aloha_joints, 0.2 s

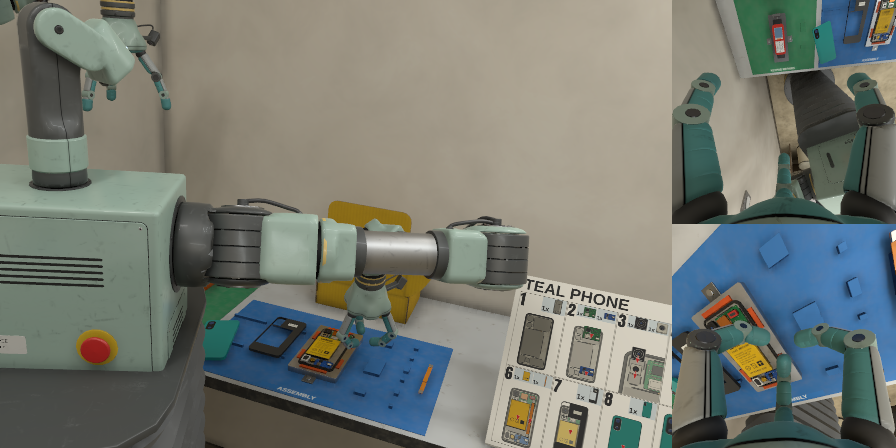R joints 68 88 -86 124 -132 80 12, 355 -447 50, 18 -2 -98, -98 -10 -17, 29, tips 0 -25 133, 18 10 133, -18 11 133. L joints 135 11 -99 65 -101 137 -85, 465 46 495, 0 0 -100, 0 -100 0, 142, tips 0 82 147, 71 -41 147, -71 -41 147. Torso joints 354. Base. Camera -669 -278 666, 94 -9 -33, -7 -100 7
[2.352, 0.184, -1.732, 1.137, -1.770, 2.399, -1.477, 1.00, 0.000, 0.082, 0.147, 0.071, -0.041, 0.147, -0.071, -0.041, 0.147, 1.179, 1.532, -1.505, 2.165, -2.307, 1.402, 0.202, 0.20, 0.000, -0.025, 0.133, 0.018, 0.010, 0.133, -0.018, 0.011, 0.133, 0.354, 0.000, 0.000, 0.000]

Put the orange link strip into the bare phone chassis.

[2.351, 0.184, -1.733, 1.135, -1.770, 2.399, -1.479, 1.00, 0.000, 0.082, 0.147, 0.071, -0.041, 0.147, -0.071, -0.041, 0.147, 1.161, 1.621, -1.499, 2.075, -2.167, 1.357, -0.384, 0.15, 0.000, -0.021, 0.133, 0.016, 0.009, 0.133, -0.016, 0.009, 0.133, 0.354, 0.000, 0.000, 0.000]
